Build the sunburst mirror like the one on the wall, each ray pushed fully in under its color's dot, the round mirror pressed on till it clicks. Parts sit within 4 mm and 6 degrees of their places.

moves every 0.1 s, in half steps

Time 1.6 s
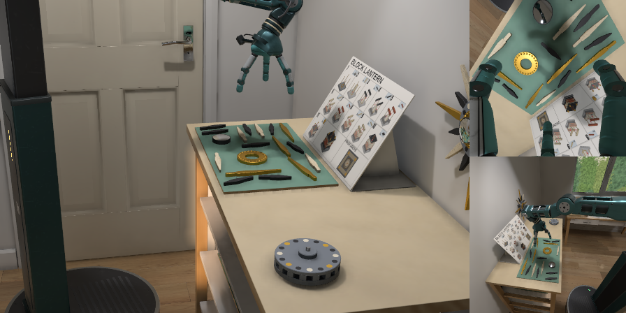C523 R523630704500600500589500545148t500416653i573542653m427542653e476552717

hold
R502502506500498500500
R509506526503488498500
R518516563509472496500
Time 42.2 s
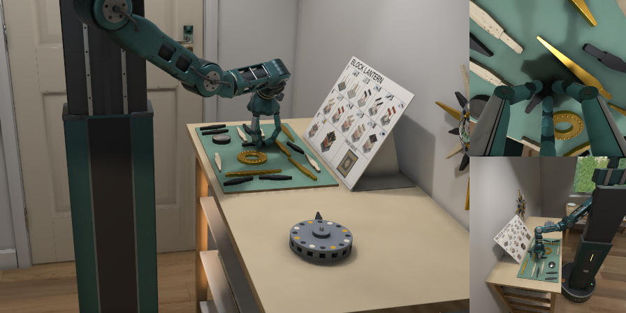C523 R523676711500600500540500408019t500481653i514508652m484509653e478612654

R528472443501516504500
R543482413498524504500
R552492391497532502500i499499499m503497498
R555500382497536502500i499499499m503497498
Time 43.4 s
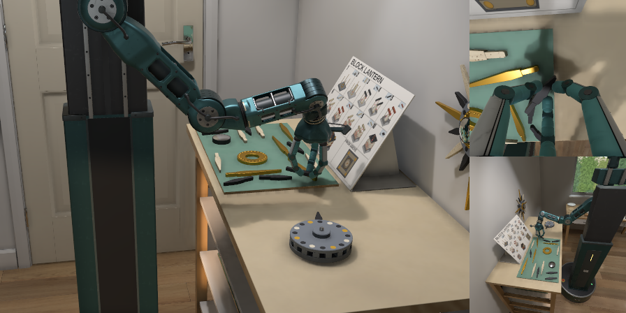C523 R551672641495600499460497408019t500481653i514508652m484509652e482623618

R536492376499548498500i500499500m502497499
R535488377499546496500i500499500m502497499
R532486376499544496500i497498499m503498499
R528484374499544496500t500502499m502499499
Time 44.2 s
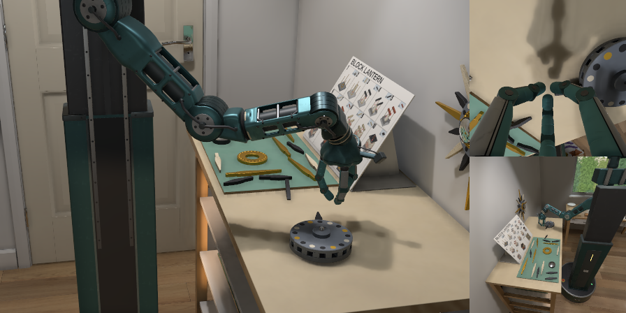C523 R562667597500600502418501443010t500488652i511506653m488507653e484621599

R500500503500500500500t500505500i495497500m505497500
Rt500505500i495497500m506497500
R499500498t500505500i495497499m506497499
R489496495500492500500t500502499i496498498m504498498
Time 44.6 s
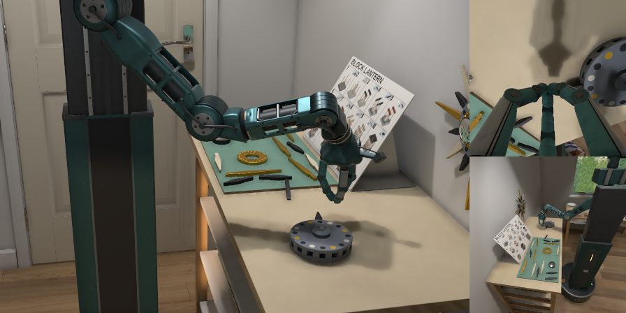C523 R562667597499600502418501443000t500492653i507504654m492505654e484621599

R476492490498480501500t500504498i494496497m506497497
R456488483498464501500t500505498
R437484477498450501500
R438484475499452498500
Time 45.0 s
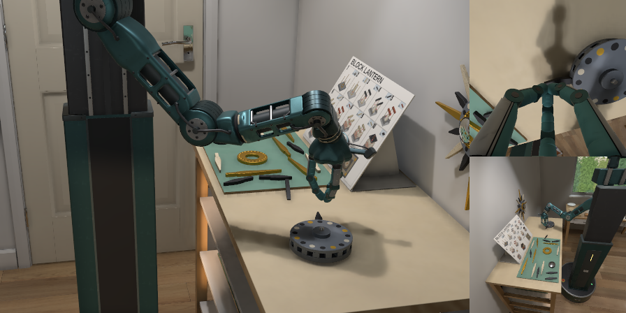C523 R553665594499600501435500424000t500492653i507504654m493504653e480624597

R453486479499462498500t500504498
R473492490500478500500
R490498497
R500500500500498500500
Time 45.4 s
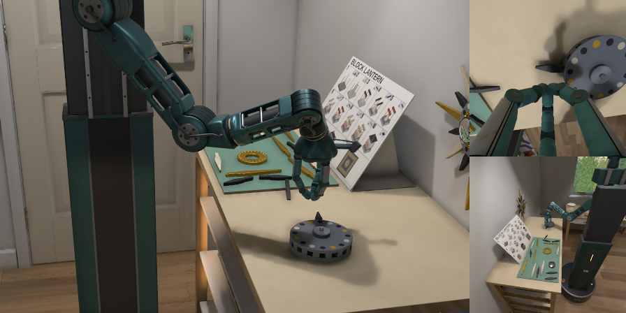C523 R546663591500600500449500414000t500492653i507504654m493504653e478626595

hold
hold
B495500500
B483500500
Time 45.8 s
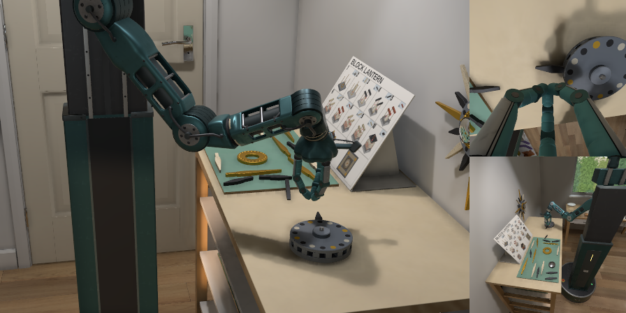C523 R547663591501600500450500413000t500492653i507504654m493504653e478625596

B467500500
R497498510498500501500 B454500499
B446500499
B442500499
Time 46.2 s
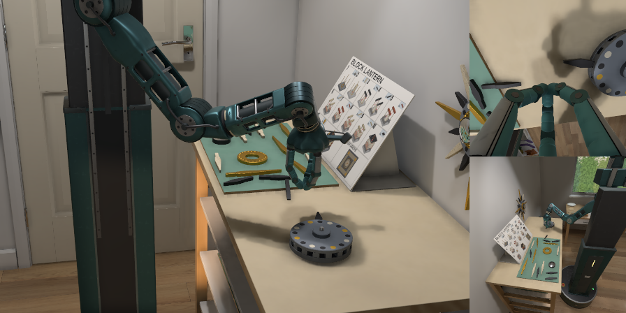C523 R543663609500600500450500414000t500492653i507504654m493504653e474625613

Rt500503498 B444500499
Ri495497497 B449500499
B460500500
B474500500
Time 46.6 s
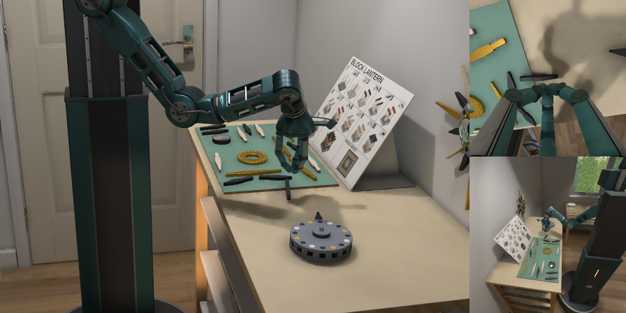C523 R538663631500600500450500414000t500492653i507504653m493504653e470625635

B489500500
hold
hold
hold
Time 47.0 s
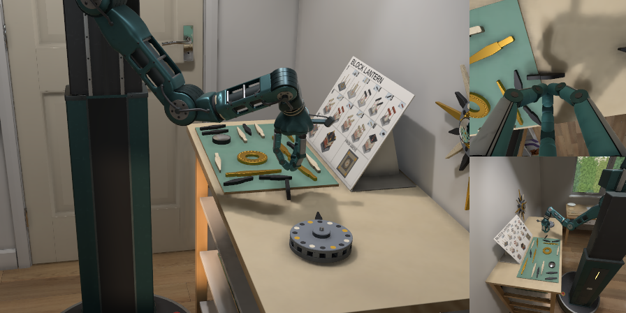C523 R538663633500600500450500414000t500492653i507504653m493504653e469625637

hold
hold
hold
hold
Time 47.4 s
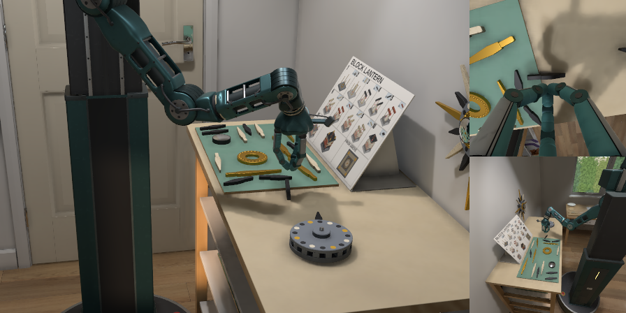C523 R538663634500600500450500414000t500492653i507504653m493504653e469625637

hold
hold
R500516503
R500534503
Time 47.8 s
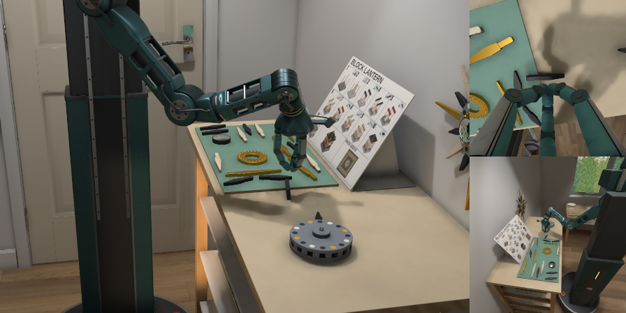C523 R538664633500600500450500414000t500492653i507504653m493504653e469626637

R500552503
R500558500
R500546500
R497528500
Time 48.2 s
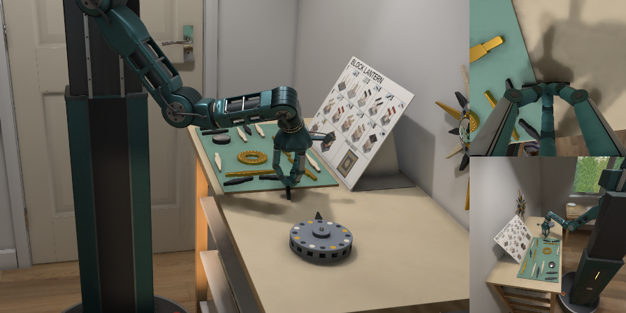C523 R538675634500600500450500414000t500492653i507504653m493504653e467627638

R488512501
R476508500
R468510500
R468510500
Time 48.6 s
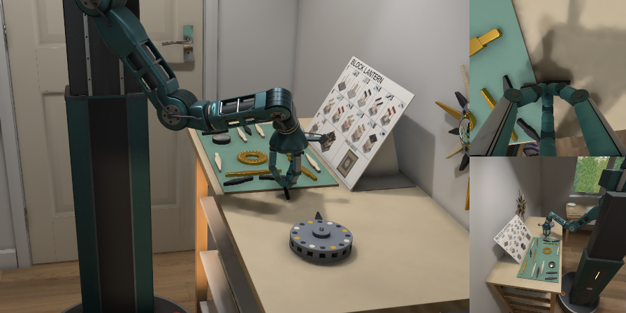C523 R535675633501600500450500414000t500492653i506504653m493504653e464630639

R477502502t500504498
R492484499i494497497
R499464498t500505498
R502448499t500504498
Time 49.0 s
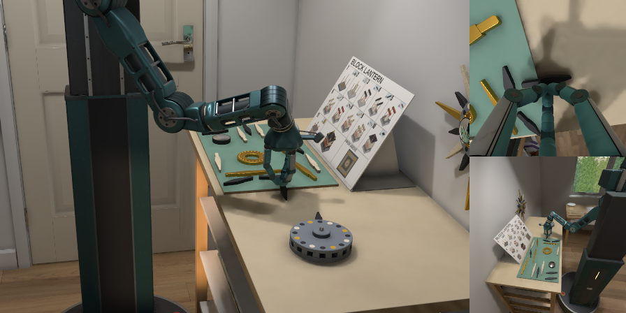C523 R532673633500600500450500414000t500492653i507504653m493504653e462631639

R500446500t500500499i499499498m501499498
R498454501t500491500i507504499m493504499
R500472500t500486500i512507499m488507499
R500490500t500487500i512507500m488507500
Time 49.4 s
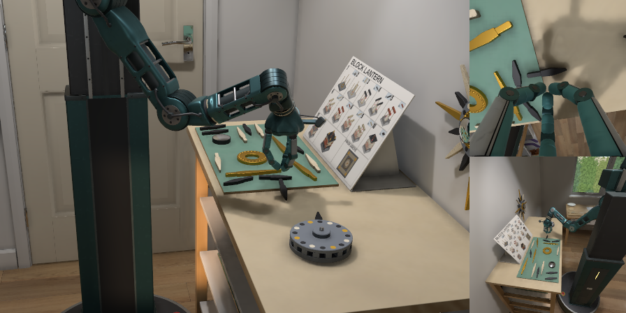C523 R532663634500600500450500414011t500485653i511506652m488507652e464629638

hold
hold
R500500497498512501500
R503500493497528502500
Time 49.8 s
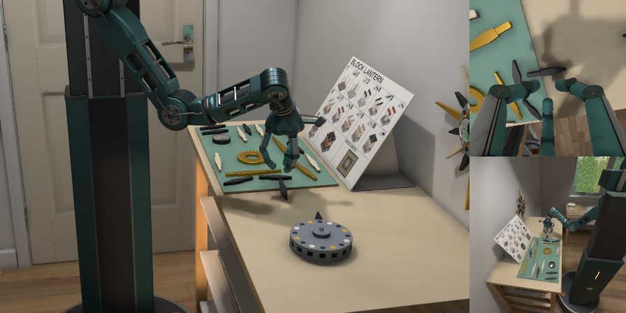C523 R532663633500600499447499415029t500477652i519511652m480511652e464629638

R503500490498550504500
R505500487497570502500
R504500485497578500500
R504500485500576497500
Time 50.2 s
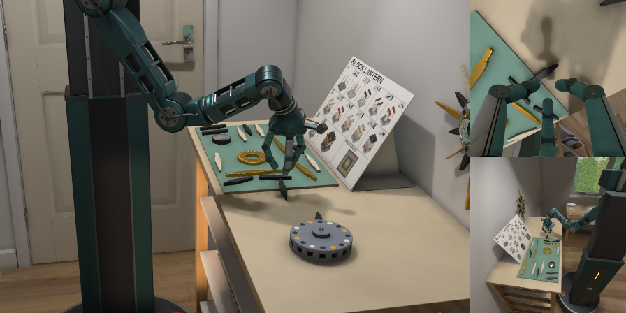C523 R533663630497600499414497448029t500477652i520511652m480511652e461631640

R503500488501558494500
R501500492501538494500
R502500496500520497500
hold
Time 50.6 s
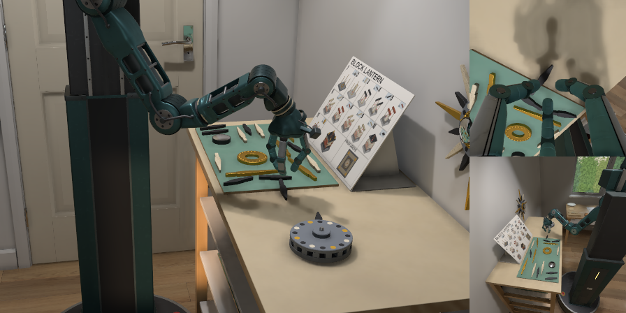C523 R533663629500600500402500478029t500477652i520511652m480511652e459633642

R500500500
hold
R498502501
R497518500507500503500
R497538500513500505500
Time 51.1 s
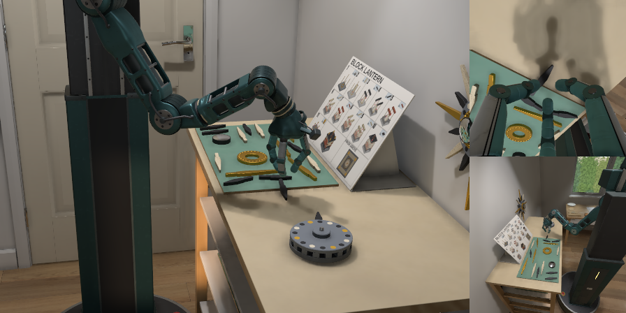C523 R533665629499600502402500478029t500477652i520511652m480511652e459633641

R498560497517500507500
R499572498519500506500
R497558500512500503500
R497536500
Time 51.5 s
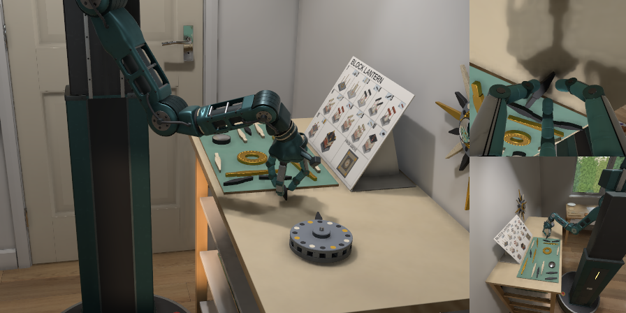C523 R533678629495599514402498478029t500477652i520511652m480511652e458633639

R500516500
R500506500500500500500
R500500500
Rt500502500i498499500m502499500
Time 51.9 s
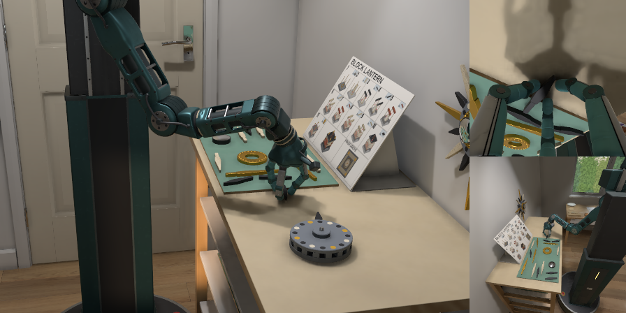C523 R532680629495599514402498478029t500477652i519511652m480511652e457634639

Rt500505500i496498500m504498500
hold
Rt500505500i496498500m504497500
Rt500499500i496498500m501500500
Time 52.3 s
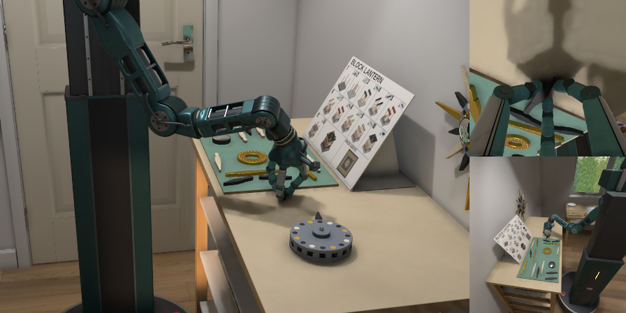C523 R532680629495599514402498478021t500481653i516509653m483510653e457634639

Rt500502499i498499499m503498499
Rt500503498i497498498m504498498
Rt500505498
Ri499499499
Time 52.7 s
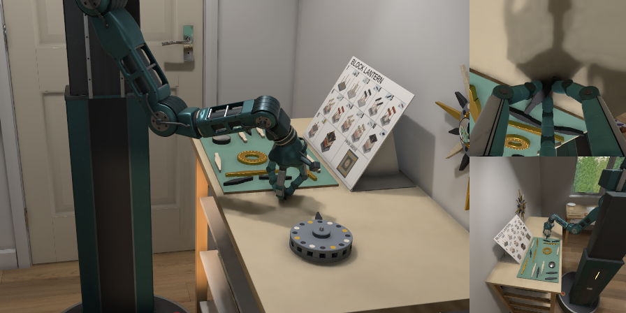C523 R532680629495599514402498478019t500481652i514508652m484509652e457634639

Rt500504499m503498499
Rm503498499
R500496500
R500484500
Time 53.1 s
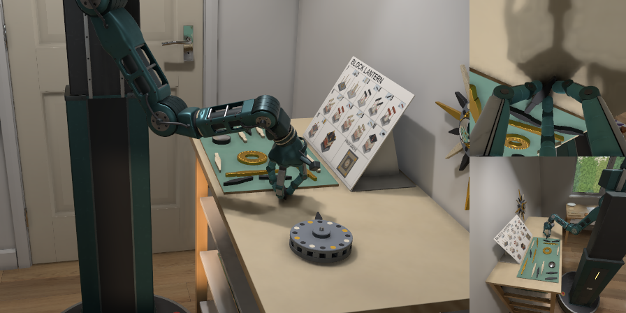C523 R532679629495599514402498478019t500481653i514508652m484509652e457634639

R504466499500496500500
R523450498496472501500i500499500m502497498
R546440496492446499500i500499500m502497498
R569430493487436492500i500499500m502497498
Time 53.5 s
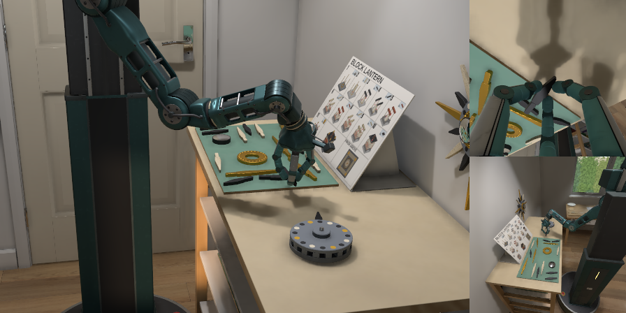C523 R539668628493599508412497453019t500481653i515508652m484509652e465628637

R577428491488438487500i500499500m502497499
R563442495492452489500i500499500m502497499
R539460496494470492500i500499500m502497499
R517480500498486494500i500499500m502497499
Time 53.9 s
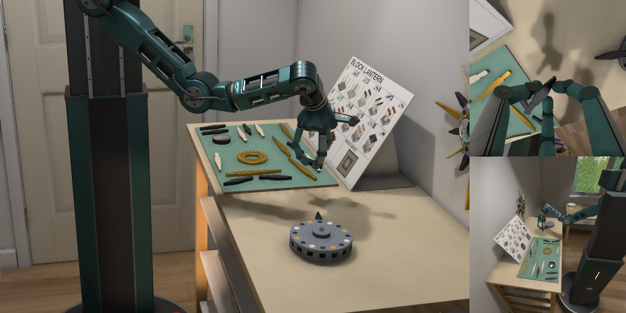C523 R551657626500600500430500429020t500481653i515509652m484509652e478616634

R504494499i500498500m502497499
Rt500504498i500498500m502497499
Ri500498500m502497499
R500500500i500498500m502497499
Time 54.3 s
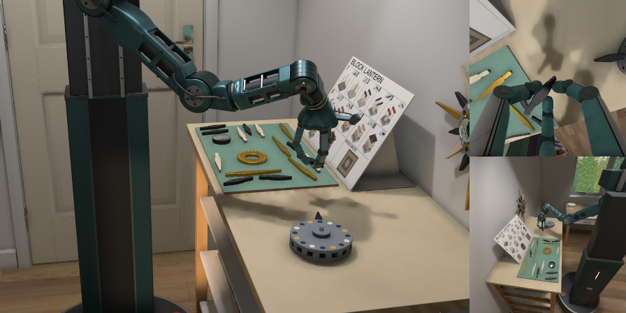C523 R552657626500600500430500428019t500481652i515508652m484509652e478615634

Ri500498500m502497499 B505500500
Ri500498500m502497499 B514500500
Ri500498500m502497499 B525500501
R501502492500500500500i500498500m502497499 B535500501
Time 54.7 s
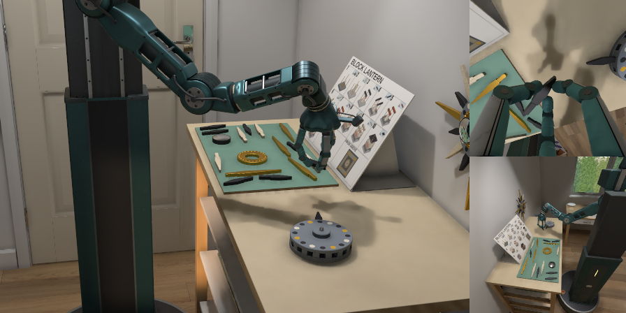C523 R553656620500600500430500428019t500481652i515508652m484509652e480615628

R501502492i500498499m502497499 B544500501
Ri500498499m502497499 B552500501
Ri500498499m502497499 B558500501
Ri500498500m502497499 B563500501
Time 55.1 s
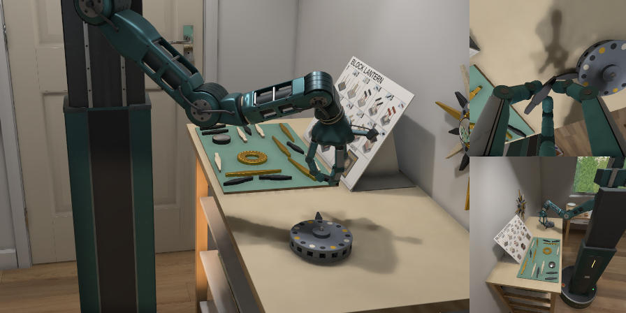C523 R558657597500600500431500428019t500481652i514508652m484509652e484615608

Ri500498500m502497499 B566500501
Ri500498500m502497499 B567500501
Ri500498500m502497499 B568500501
Ri500498500m502497499 B567500501
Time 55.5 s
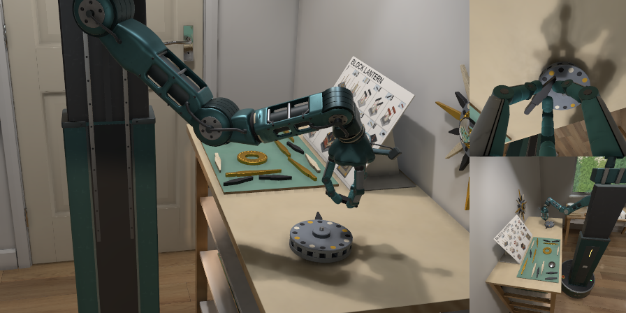C523 R564657568500600500431500428019t500481652i515508652m484509652e490615579

Ri500498500m502497499 B564500501
Ri500498500m502497499 B559500501
Ri500498499m502497499 B552500501
Ri500498499m502497499 B544500501
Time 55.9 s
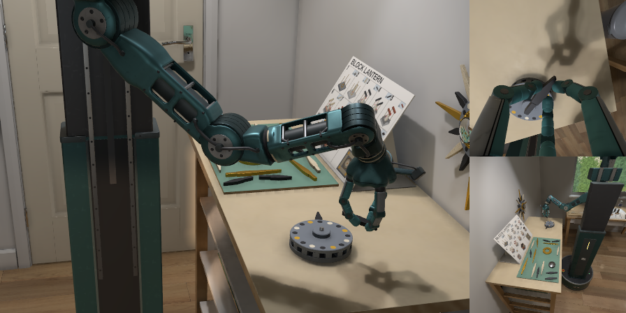C523 R569657544500600500431500428019t500481652i514508652m484509652e496615554

Ri500498499m502497499 B536500501
Ri500498500m502497499 B527500501
Ri500498500m502497499 B517500501
Ri500498500m502497499
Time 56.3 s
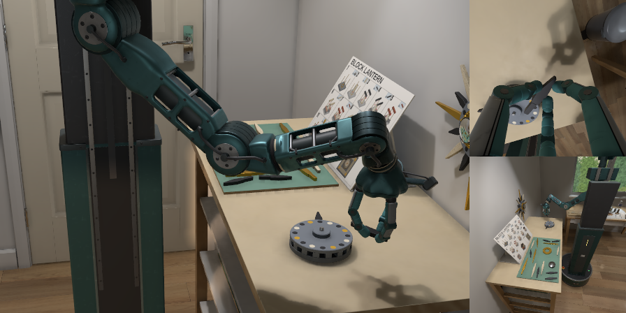C523 R572657535500600500431500427019t500481652i515508652m484509653e498615542

Ri500498500m502497499
Ri500498500m502497499
Ri500498499m502497498
Ri500498499m502497498
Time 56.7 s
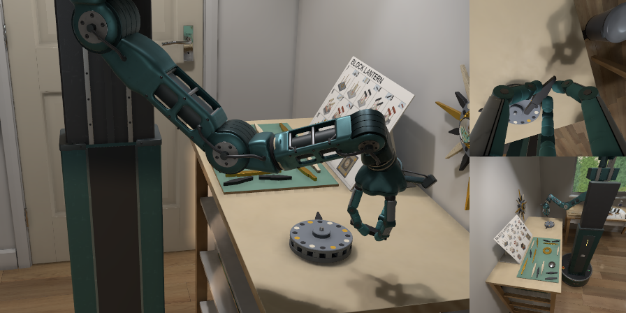C523 R572657536500600500431500427019t500481652i514508652m484509652e498615542

Ri500498499m502497498
Ri500498500m502497499
Ri500498500m502497499
Ri500498500m502497499
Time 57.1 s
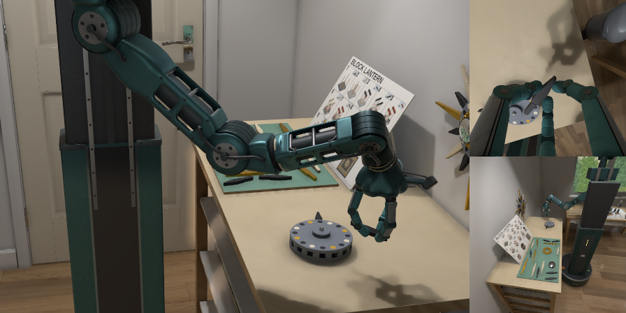C523 R572657535500600500431500427019t500481652i515508652m484509652e498615542

Ri500498500m502497499
R500502500i500498499m502497499
R500518500i500498499m502497499
R501540504i500498499m502497499
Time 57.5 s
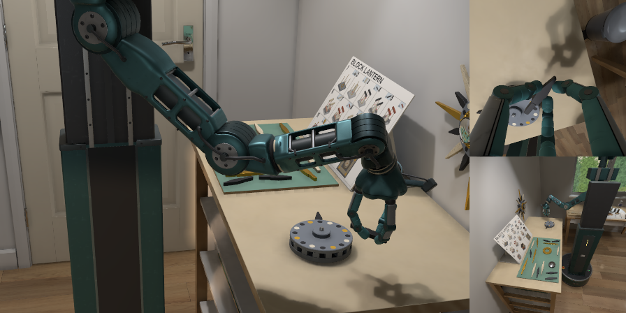C523 R572659536500600500431500427019t500481652i514508652m484509652e498616542

R500564510497500500500i500498500m502497499
R501580512i500498500m502497499
R500572507i500498500m502497499
R500552503i500498500m502497499
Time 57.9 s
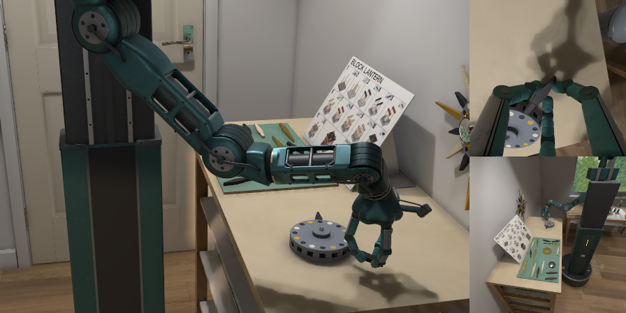C523 R572674537500600499431499428019t500481652i515508652m484509652e496618544

R497528502i500498500m502497499
R495510506i500498500m502497499
R493502510i500498500m502497499
R489500513i500498499m502497499
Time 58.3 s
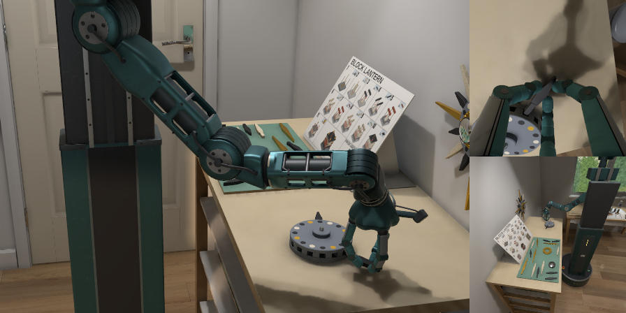C523 R571677539500600499431499427019t500481652i515508652m484509652e495620545

R483500517i500498499m502497499
R479500522i500498499m502497499
R479498525i500498500m502497499
R481498521i500498500m502497499
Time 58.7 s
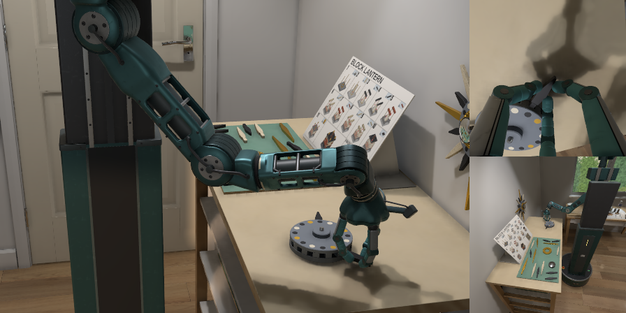C523 R566677544501600499431500427019t500481652i515508652m484509652e491624548

R488500514i500498500m502497499
Ri500498500m502497499
Ri500498500m502497499
Ri500498499m502497499
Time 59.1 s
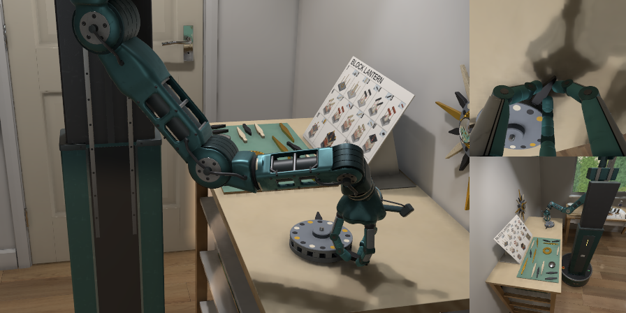C523 R566677545501600499431499428019t500481652i515509652m484509652e489626549

Rt500503499i500498499m502498499
R498498501t500501500i500499500m500499500
R500496500t500499500i501500500m499500500
R500484500t500499500i501501500m499501500
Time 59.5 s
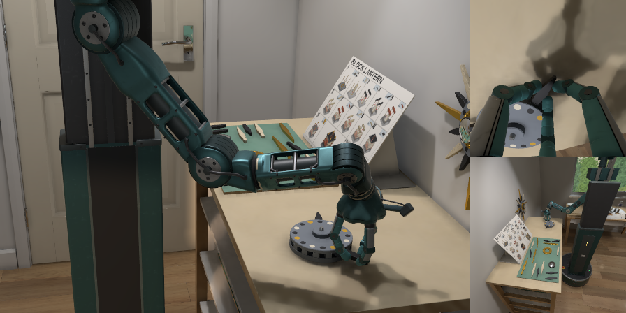C523 R565676545500600499431499427021t500480653i515509652m484509653e489626548

R500468503t500501500i500500501m500500499
R506456518t500500499i501501500m499500500
R509452540500498497500t500497500i504502500m497502500
R510456576501494494500
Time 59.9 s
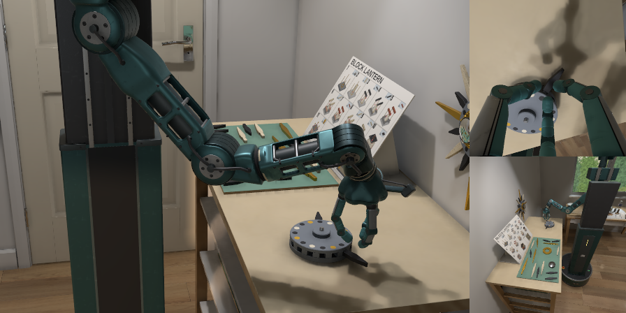C523 R567667551502600499432501427024t500479652i517510652m482510652e491625550

R505464607501490492500
R485476624502482496500
R462486623503476500500
R442494618501472504500
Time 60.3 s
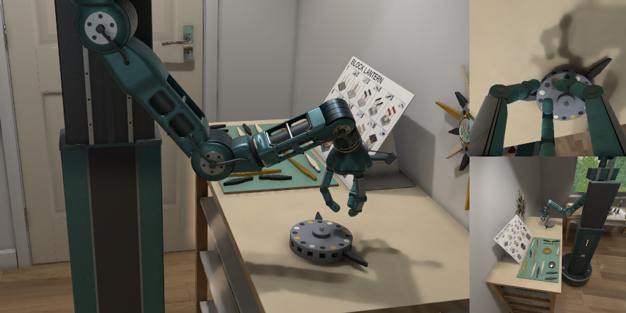C523 R562662577504600501443503418028t500477653i519511652m481511652e489628561

R426500610500468507500
R416502607500464507500
R413504602499462508500
R411504598499460508500
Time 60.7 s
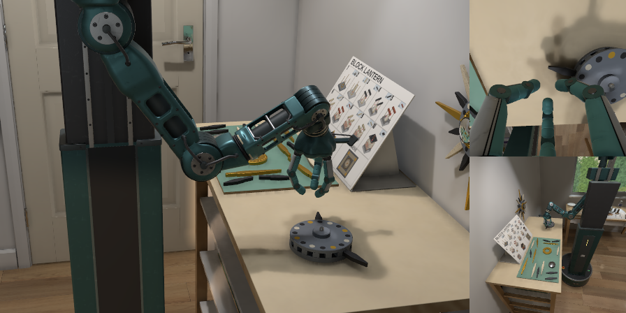C523 R544663600499600499467499405028t500477653i519511652m481511652e481632570

R407502596499456506500
R404502593500454503500
R403502591500454503500
R400500591501452502500
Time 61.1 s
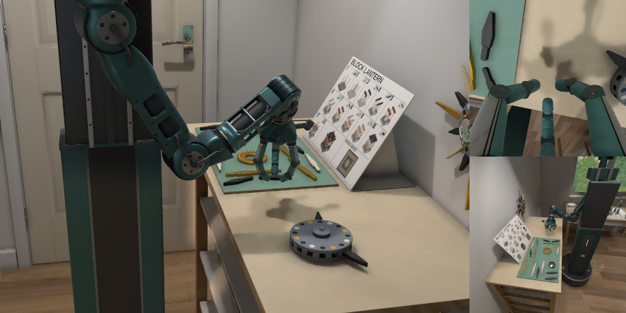C523 R524663620498600498502498400028t500477653i519511652m481511652e473635578

R401498588503450500500
R403500581503452500500
R412498573503458500500
R434498555504468499500
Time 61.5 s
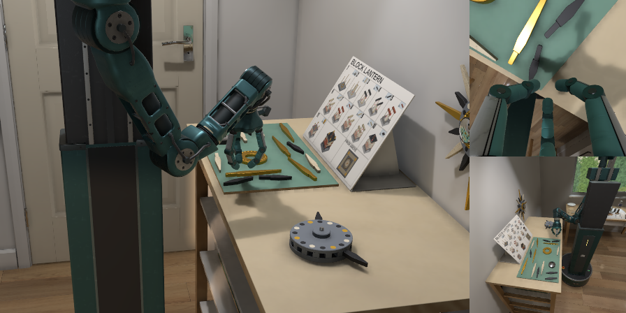C523 R504663637499600499535499406028t500477653i519511652m481511652e466637585

R458498535504480499500
R480500517503490500500
hold
hold
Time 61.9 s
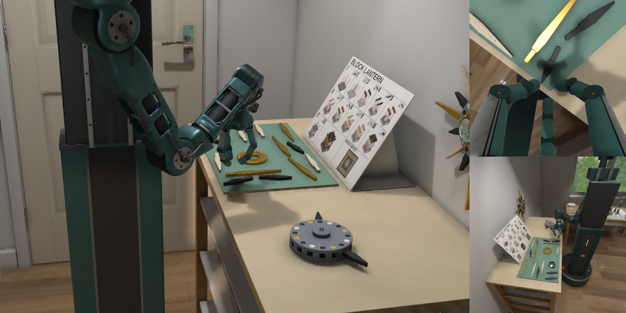C523 R500663641500600500541500409028t500477653i519511652m481511652e464637586

hold
hold
R500516500
R500536500
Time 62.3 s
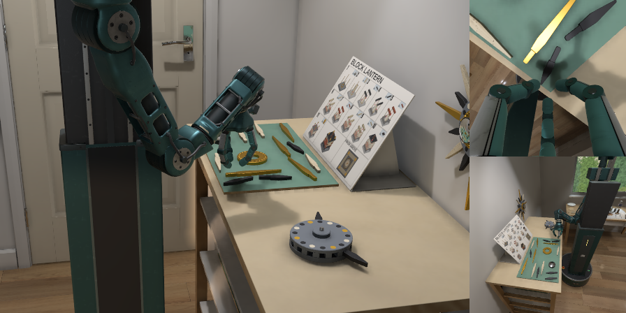C523 R500665641500600500541500409028t500477653i519511652m481511652e464637586

R500558500500502500500
R500568500499502498500
R499558498
R500536500
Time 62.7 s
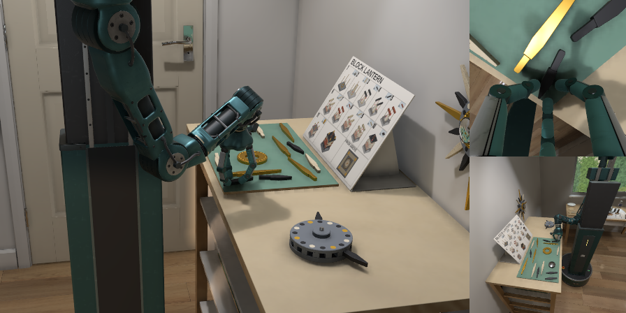C523 R500678641500600499540499408028t500477653i519511652m481511652e460639583

R500516500
hold
hold
Rt500503500i498499500m502499500
Rt500505500i496498500m504498500
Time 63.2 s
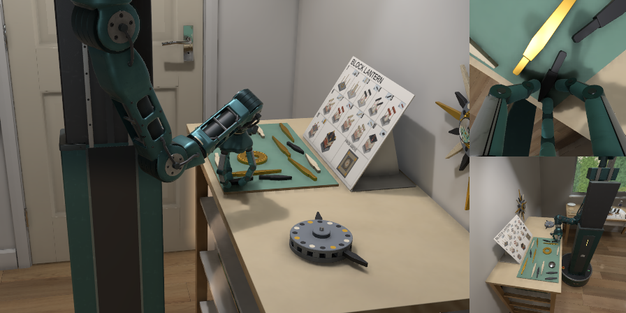C523 R500678641500600500540500408027t500478652i519511652m481511652e460640583

hold
Rt500505500i496498500m504498500
Rt500500499i501500500m504498500
Rm502499500
